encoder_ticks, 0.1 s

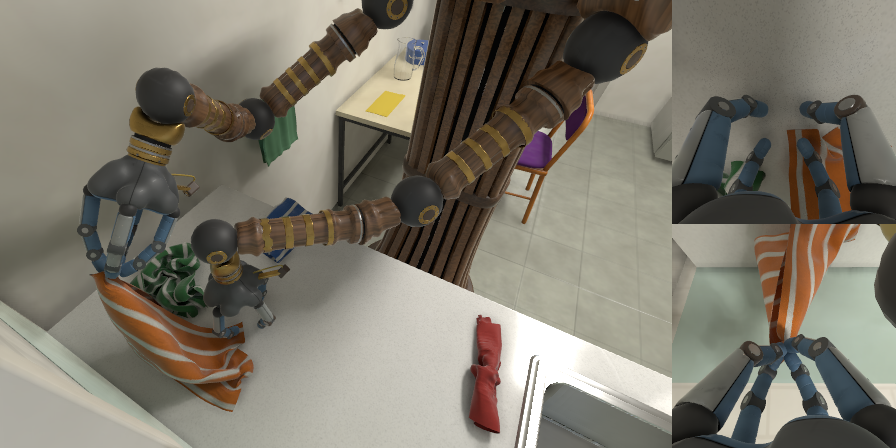R joints 34 54 -48 100 31 -88 -24, 902 -230 1242, 70 10 -71, 39 77 50, 0, tips 0 -7 178, 14 -1 180, 0 13 180, -13 -2 181. L joints -26 51 -11 50 9 -100 -48, 763 -156 937, 0 1 -100, -14 99 1, 68, tips 0 44 179, 43 0 179, 0 -43 179, -43 0 179. Torso joints 467. Camera 936 250 1701, -53 -40 -75, -61 79 0
2440,2660,1504,3186,2397,1046,1779,0,0,-7,178,14,-1,180,0,13,180,-13,-2,181,1756,2627,1920,2613,2146,910,1505,68,0,44,179,43,0,179,0,-43,179,-43,0,179,467

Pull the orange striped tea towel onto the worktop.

2440,2660,1504,3187,2397,1046,1779,0,0,7,170,-11,0,164,0,-11,164,13,0,164,1752,2637,1920,2579,2146,938,1505,68,0,44,179,44,0,178,0,-43,179,-43,0,179,467
